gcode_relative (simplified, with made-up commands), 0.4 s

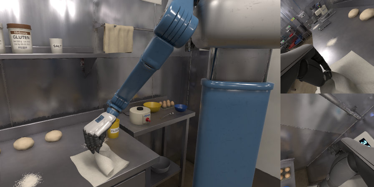R 782 106 1455, 0 0 -100, 100 0 0, 136, tips 21 -15 175, 30 148 177, 6 149 178, -18 150 173, -40 147 146. L -235 643 969, -2 4 -100, 71 -70 -5, 0, tips 21 -59 175, 24 -75 177, 9 -65 89, -14 -61 80, -31 -59 72. Camera -953 330 1446, 96 13 -24, 13 -99 1

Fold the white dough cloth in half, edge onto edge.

T1 G91 G1 X-0.2 Y0.2 Z0.0
T2 G91 G1 X-12.6 Y12.4 Z-18.2 A-1.5 B-1.3 C-0.1 S0.0
